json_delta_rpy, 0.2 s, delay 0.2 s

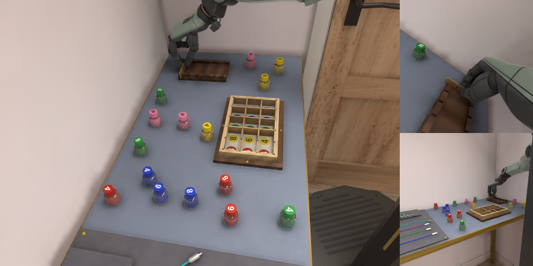R 524 499 39, 3 8 -100, 41 91 9, 0, tips 19 48 148, 30 65 150, 8 65 150, -13 48 77. Base. Camera -350 592 574, 70 -9 -71, -21 -97 -8

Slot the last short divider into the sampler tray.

{"arm": {"position": {"x": 0.0, "y": 0.0, "z": 11.3}, "ring": {"ring_x": 0.0, "ring_y": 0.0, "ring_z": -1.1}}}
